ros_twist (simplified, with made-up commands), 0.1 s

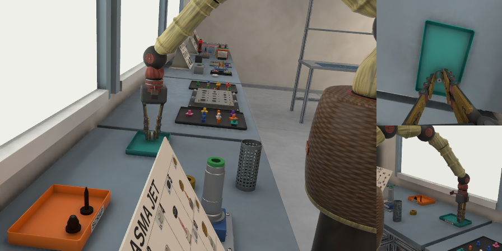R 739 -77 35, -1 0 -100, 91 41 -1, 22. Camera 349 1022 460, 21 -92 -31, -97 -25 8

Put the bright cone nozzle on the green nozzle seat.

twist: {linear: {x: -0.002, y: 0.001, z: 0.052}, angular: {x: 0.00, y: 0.00, z: 0.00}}
gripper: {position: 0.000}
